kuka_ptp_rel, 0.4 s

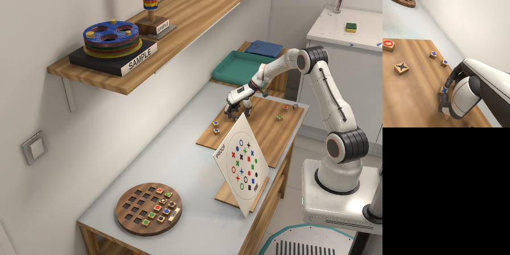R joints 59 48 81 34 57 -121, 512 -491 786, 0 -1 -100, 97 23 0, 9, tips 24 42 155, 26 83 158, 9 62 98, -14 58 87, -30 57 79. Torso joints 485. Base. Camera 368 1173 1971, 18 -78 -60, -98 -22 -2

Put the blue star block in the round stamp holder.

PTP_REL {A1 0.03, A2 -2.03, A3 0.23, A4 -1.59, A5 1.44, A6 1.31}
GRIP(0.0)
